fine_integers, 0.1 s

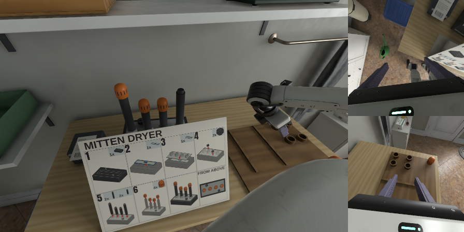R 270 -619 134, -18 -65 -74, -96 27 0, 60. L 381 260 275, 0 0 -100, 20 -98 0, 128. Base. Head -32 42. Camera 141 -44 570, 63 -39 -67, -53 -85 0
27015,-61905,13374,15048,-19863,5785,6042,38080,26001,27548,-31257,-3120,22,12800,0,0,0,-5588,7340

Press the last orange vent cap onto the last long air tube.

22613,-64780,11632,13060,-20092,5634,6042,38072,25994,27554,-31249,-3117,19,12800,-8,-5,1,-5585,7338
